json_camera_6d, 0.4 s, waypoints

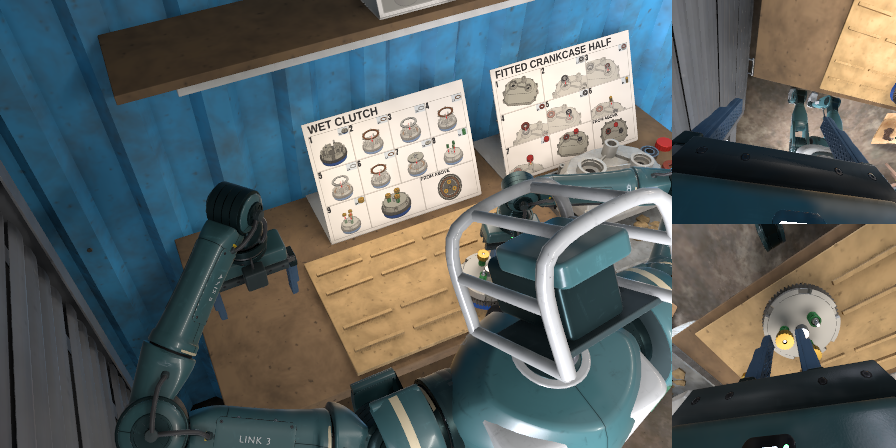R 359 82 1298, 6 69 73, -99 12 -3, 31. L -125 119 982, 6 68 73, 92 -32 22, 110. Base. Camera 1126, -6 -68 -73
{"right": {"position": [0.359, 0.082, 1.298], "rotation": [0.104, 0.719, -0.687, -0.993, 0.115, -0.030], "gripper": 0.031}, "left": {"position": [-0.125, 0.119, 0.982], "rotation": [-0.387, -0.659, 0.645, 0.920, -0.323, 0.221], "gripper": 0.110}, "base": [0.000, 0.000, 0.000]}

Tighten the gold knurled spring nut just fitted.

{"right": {"position": [0.359, 0.081, 1.298], "rotation": [0.847, 0.352, -0.399, -0.528, 0.639, -0.559], "gripper": 0.031}, "left": {"position": [-0.125, 0.119, 0.982], "rotation": [-0.387, -0.659, 0.645, 0.920, -0.323, 0.221], "gripper": 0.110}, "base": [0.000, 0.000, 0.000]}
